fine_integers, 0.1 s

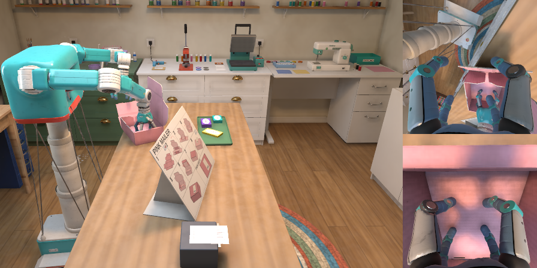R 443 -64 14, 0 1 -100, -92 38 0, 66, tips 0 -41 123, 38 0 122, 0 39 122, -48 0 122. L 306 140 149, -12 -27 -95, 39 87 -30, 99, tips 0 56 123, 56 0 123, 0 -56 123, -56 0 123. Base. Camera 565 -1668 773, 10 90 -43, 99 -10 1
44283,-6415,1413,-17454,26040,43,6615,0,-4086,12269,3830,0,12170,0,3869,12191,-4763,0,12246,30587,14009,14916,-6369,-29815,4571,9857,0,5582,12327,5643,0,12290,0,-5615,12342,-5586,0,12292,0,0,0

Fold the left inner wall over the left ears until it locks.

43968,-6892,102,-17563,26220,8,7647,0,-4554,12345,4454,0,12311,0,4465,12294,-4473,0,12330,30822,16659,14622,-6291,-30235,2763,9940,0,5588,12323,5712,0,12272,0,-5649,12339,-5601,0,12366,-10,1,2
